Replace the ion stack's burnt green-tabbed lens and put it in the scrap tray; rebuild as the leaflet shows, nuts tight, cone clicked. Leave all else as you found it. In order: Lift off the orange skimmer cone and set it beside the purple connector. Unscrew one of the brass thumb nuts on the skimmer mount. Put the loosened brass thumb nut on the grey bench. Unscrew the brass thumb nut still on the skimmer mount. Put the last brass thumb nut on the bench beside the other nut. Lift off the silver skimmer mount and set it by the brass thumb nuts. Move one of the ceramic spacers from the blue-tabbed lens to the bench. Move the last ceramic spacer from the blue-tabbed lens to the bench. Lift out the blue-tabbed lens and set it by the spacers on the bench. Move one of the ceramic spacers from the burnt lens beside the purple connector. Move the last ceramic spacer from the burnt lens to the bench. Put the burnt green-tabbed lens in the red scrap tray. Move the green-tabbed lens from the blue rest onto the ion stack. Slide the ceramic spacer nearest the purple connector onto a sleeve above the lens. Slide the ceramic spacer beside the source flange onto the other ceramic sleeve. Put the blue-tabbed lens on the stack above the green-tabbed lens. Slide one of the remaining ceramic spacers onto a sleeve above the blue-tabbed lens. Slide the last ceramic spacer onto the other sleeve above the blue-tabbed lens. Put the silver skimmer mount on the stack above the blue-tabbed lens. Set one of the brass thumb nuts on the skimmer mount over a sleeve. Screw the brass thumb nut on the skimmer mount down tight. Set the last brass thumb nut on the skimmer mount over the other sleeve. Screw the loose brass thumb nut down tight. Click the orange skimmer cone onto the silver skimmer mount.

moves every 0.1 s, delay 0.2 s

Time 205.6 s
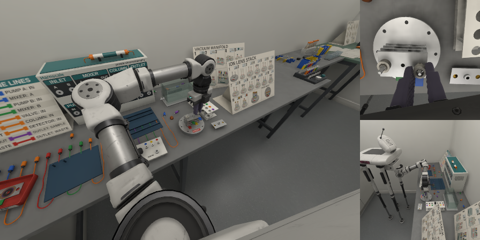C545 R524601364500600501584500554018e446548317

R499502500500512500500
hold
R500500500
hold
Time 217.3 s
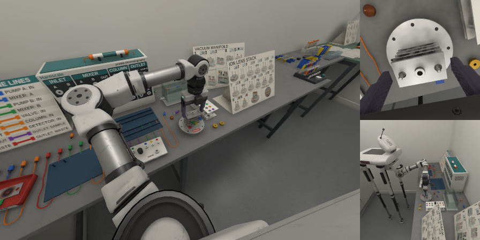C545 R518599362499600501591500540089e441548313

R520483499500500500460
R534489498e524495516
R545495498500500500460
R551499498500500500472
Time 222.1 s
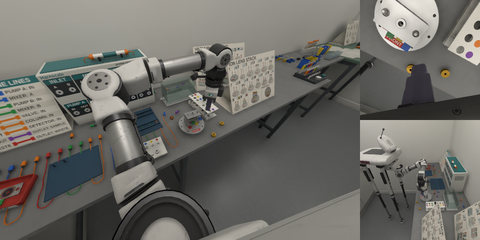C545 R535592360500600501530500595000e454542319

R505500497499509497538
R511501494498519494500
R516502492496527492500
R517502490495530492500
R517502489493532492500
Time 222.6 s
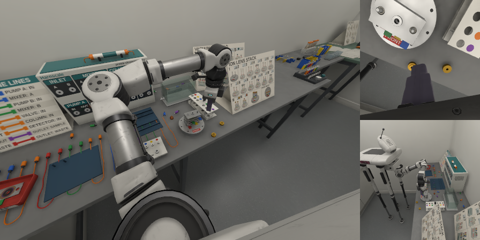C545 R539592358506600497550500586009e454546321

R517502489492532492500
R516504490492532493500
R515506489492531494500
R514508489491531495500e520515513
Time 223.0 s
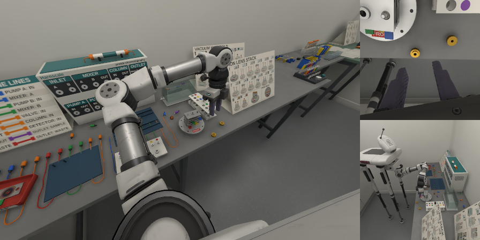C545 R546593354512598482583500556038e457555326

R512510490490532496500e523505511
R510511491490532497500e525495509
R508513492490532499500e527490507
R505514493490532500500e530485506
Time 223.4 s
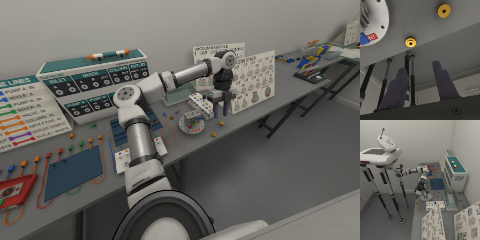C545 R550596350507594467598500521038e466557330

R503515494489532501500e533488506
R501515495490531502500e534491506
R501517496490531503500e536493505
R499516498491532504500e536492503
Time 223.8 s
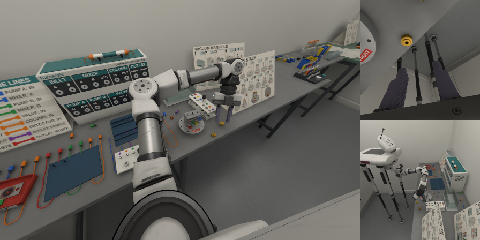C545 R552602347489588454597500477038e479553333

R498516499491532505500e537493502
R496516501492532506500e535496501
R496517502493532507500e535495499
R495517502494532508500e534495498
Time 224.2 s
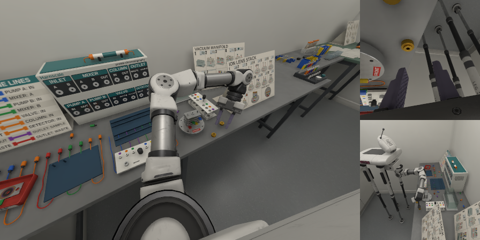C545 R551608346462581454578500437038e494550334

R496516503495530508500e531495497
R497515503496521505500e521498498
R499513501498510502500
R499508501500503501500
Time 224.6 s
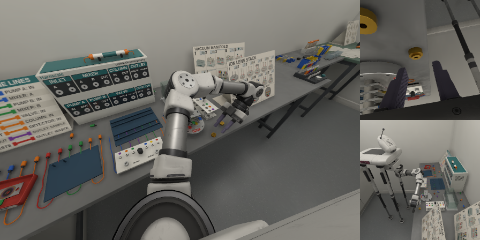C545 R550615347437572469545501411038e505549333

hold
R500500500
hold
hold
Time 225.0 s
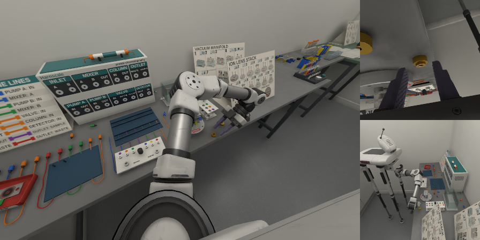C545 R549618348435570472540501408038e506550333

R497503498
R493507496500500499500
R490509495
R491509495
R493507496
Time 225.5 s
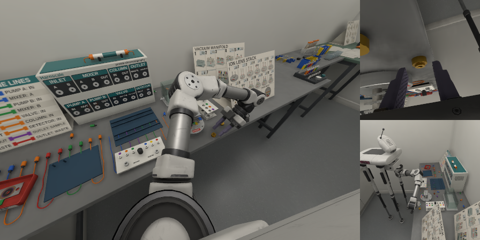C545 R547620346435571472540500408038e504550333

R495506498
R497503499
hold
hold
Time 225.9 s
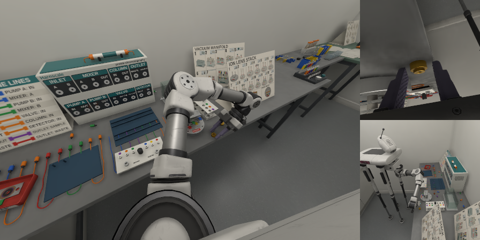C545 R545622345435571472540501408038e502550334

R500500500500500500462
hold
hold
hold
hold
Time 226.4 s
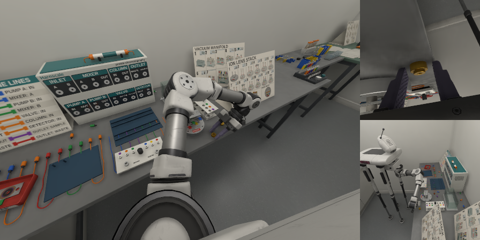C545 R545622345435571472540501408031e502550334

hold
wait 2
R501495501503500493500
R503490502506500486500
R505487504508500481500
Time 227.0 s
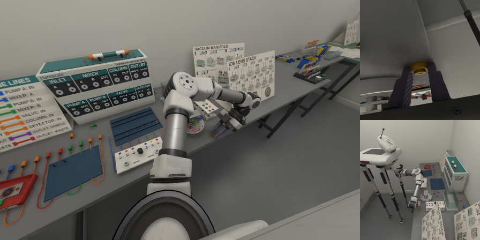C545 R545622345436571472540500408024e500549333

R508488505509500481500
R511490507509500481500
R513492508508500481500e471496495
R514493510508499481500e471508499
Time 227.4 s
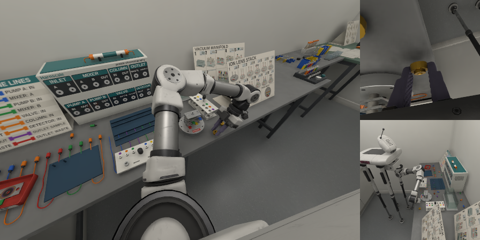C545 R548617347459589483540501408024e488542330

R515494511508499482500e471516501
R517495512508500482500e473521502
R519495513508500481500e475517500
R519496513508500481500e478512498
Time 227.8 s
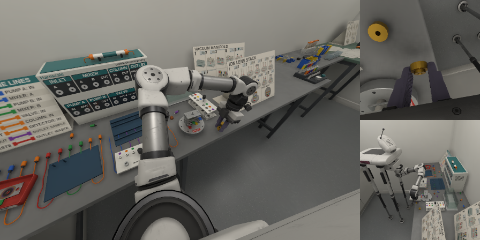C545 R554615351483598493540501408024e477547330

R519498513509500481500
R519500513509500481500
R519500513508500481500
R518501512508500481500
